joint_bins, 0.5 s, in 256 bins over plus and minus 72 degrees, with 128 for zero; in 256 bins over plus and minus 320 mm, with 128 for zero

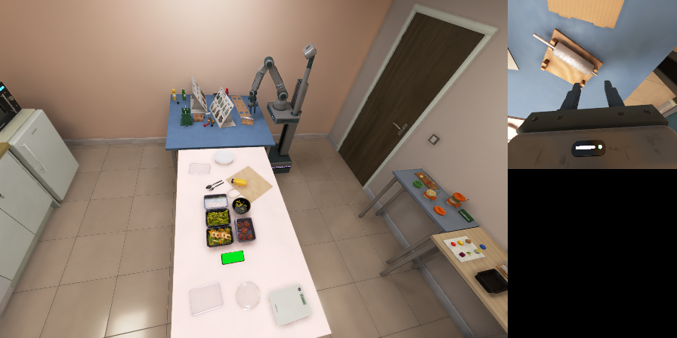R joints 9 28 -1 139 38 23 21, 374 -2 110, -5 24 -97, -92 -39 -5, 45. Torso joints 593. Base. Camera 1020 2085 1430, -25 -65 -72, -97 22 13

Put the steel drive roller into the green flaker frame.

120 128 125 124 111 125 119 105 128 128 128 128
